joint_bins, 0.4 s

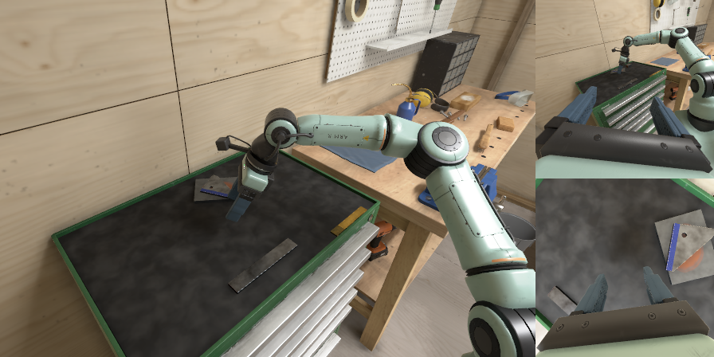R joints 87 41 91 84 121 -64 -6, 426 -490 1025, 44 2 -90, 6 -100 1, 64. L joints -9 -12 -18 126 61 76 42, 276 89 1197, 16 -97 -16, -94 -10 -32, 94. Torso joints 333. Camera 363 56 1495, -2 -81 -58, -100 0 4

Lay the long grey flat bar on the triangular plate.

139 138 149 145 139 113 80 164 128 128 128 128 128 128 128 255 128
